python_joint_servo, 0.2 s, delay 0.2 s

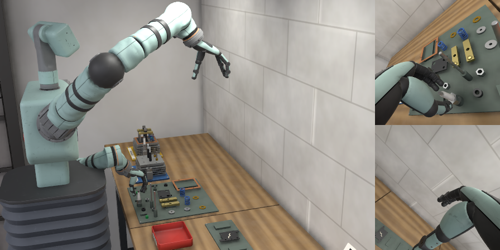R joints 130 79 -96 89 -106 95 -172, 484 -285 1464, 0 0 -100, 100 0 0, 81, tips 13 -10 103, 18 89 104, 3 90 105. L joints -1 0 -53 117 11 -136 120, 280 45 949, 0 0 -100, -85 -53 0, 29, tips 13 -19 104, 20 -60 105, 5 -60 105. Torso joints 406. Base. Camera 85 -1639 1756, 22 93 -30, 97 -24 -3
right.servo_j([2.264, 1.374, -1.670, 1.549, -1.844, 1.650, -3.006])
right.gripper.move(0.081)
right.move_thumb(0.013, -0.010, 0.103)
right.move_index(0.018, 0.089, 0.104)
right.move_middle(0.003, 0.090, 0.105)
left.servo_j([-0.011, 0.004, -0.918, 2.039, 0.199, -2.374, 2.100])
left.gripper.move(0.029)
left.move_thumb(0.013, -0.019, 0.104)
left.move_index(0.020, -0.060, 0.105)
left.move_middle(0.005, -0.060, 0.105)
torso.move(0.406)
base.move(0.000, 0.000, 0.000)

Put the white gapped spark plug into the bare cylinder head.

left.servo_j([0.009, 0.061, -0.947, 1.956, 0.188, -2.266, 2.145])
left.move_thumb(0.013, -0.018, 0.104)
